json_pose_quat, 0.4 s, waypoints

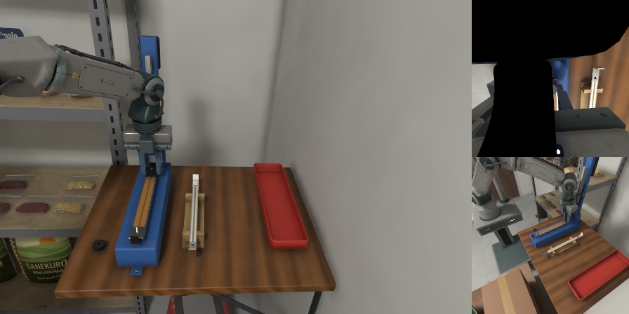R 516 414 88, 0 4 -100, 100 0 0, 26. Base. Camera 636 -306 575, 12 84 -53, 99 -10 7
{"arm": {"position": [0.516, 0.414, 0.088], "rotation": [0.017, -0.707, -0.707, -0.014], "gripper": 0.026}, "base": [0.000, 0.000, 0.000]}

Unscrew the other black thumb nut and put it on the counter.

{"arm": {"position": [0.518, 0.415, 0.088], "rotation": [0.026, -0.386, -0.922, -0.007], "gripper": 0.016}}
